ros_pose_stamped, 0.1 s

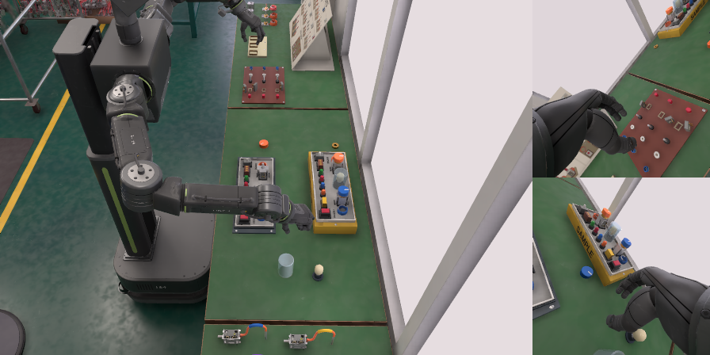R 534 -456 101, -1 1 -100, 89 46 -1, 37, tips 12 15 104, 20 64 105, 6 64 105, -8 34 55, -18 33 50. L 393 358 191, 0 0 -100, -97 26 0, 36, tips 13 -15 105, 20 -64 106, 6 -64 105, -9 -34 55, -18 -33 50. Base. Camera 451 -1184 1090, 0 68 -74, 100 1 1
right_pose: {position: {x: 0.5340, y: -0.4560, z: 0.1005}, orientation: {x: -0.520, y: -0.854, z: 0.000, w: 0.007}}
right_gripper: {position: 0.0365}
right_thumb: {thumb_x: 0.0124, thumb_y: 0.0149, thumb_z: 0.1043}
right_index: {index_x: 0.0197, index_y: 0.0638, index_z: 0.1049}
right_middle: {middle_x: 0.0055, middle_y: 0.0642, middle_z: 0.1053}
right_ring: {ring_x: -0.0081, ring_y: 0.0335, ring_z: 0.0554}
right_little: {little_x: -0.0179, little_y: 0.0326, little_z: 0.0498}
left_pose: {position: {x: 0.3930, y: 0.3582, z: 0.1914}, orientation: {x: -0.609, y: 0.793, z: 0.000, w: 0.000}}
left_gripper: {position: 0.0364}
left_thumb: {thumb_x: 0.0129, thumb_y: -0.0148, thumb_z: 0.1046}
left_index: {index_x: 0.0197, index_y: -0.0639, index_z: 0.1057}
left_middle: {middle_x: 0.0057, middle_y: -0.0637, middle_z: 0.1049}
left_ring: {ring_x: -0.0086, ring_y: -0.0340, ring_z: 0.0552}
left_little: {little_x: -0.0180, little_y: -0.0330, little_z: 0.0500}
base: {forward: 0.0000, left: 0.0000, turn_left: 0.000}

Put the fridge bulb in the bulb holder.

right_pose: {position: {x: 0.5712, y: -0.5067, z: 0.0971}, orientation: {x: -0.674, y: -0.739, z: 0.000, w: 0.001}}
right_gripper: {position: 0.0369}
right_thumb: {thumb_x: 0.0122, thumb_y: 0.0149, thumb_z: 0.1043}
right_middle: {middle_x: 0.0055, middle_y: 0.0647, middle_z: 0.1051}
right_ring: {ring_x: -0.0081, ring_y: 0.0334, ring_z: 0.0554}
right_little: {little_x: -0.0175, little_y: 0.0328, little_z: 0.0493}
left_pose: {position: {x: 0.3932, y: 0.3582, z: 0.1909}, orientation: {x: -0.609, y: 0.794, z: 0.000, w: 0.000}}
left_gripper: {position: 0.0366}
left_thumb: {thumb_x: 0.0122, thumb_y: -0.0142, thumb_z: 0.1046}
left_ring: {ring_x: -0.0086, ring_y: -0.0343, ring_z: 0.0552}
left_little: {little_x: -0.0178, little_y: -0.0331, little_z: 0.0501}
